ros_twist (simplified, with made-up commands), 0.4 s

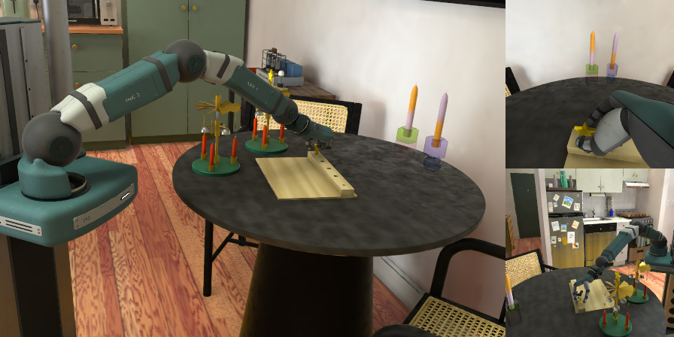R 447 716 802, -19 61 -77, 94 33 3, 12, tips 15 28 125, 15 66 126, 6 44 74. Base. Camera 781 -767 1296, -32 88 -36, 93 36 5

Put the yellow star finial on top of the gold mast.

twist: {linear: {x: 0.001, y: 0.001, z: -0.002}, angular: {x: 0.00, y: 0.00, z: 0.00}}
gripper: {position: 0.007}
thumb: {thumb_x: -0.001, thumb_y: 0.012, thumb_z: 0.000}
index: {index_x: 0.000, index_y: -0.017, index_z: 0.000}
middle: {middle_x: 0.000, middle_y: 0.000, middle_z: 0.000}
cmd_vel: {linear: {x: 0.000, y: 0.000}, angular: {z: 0.000}}
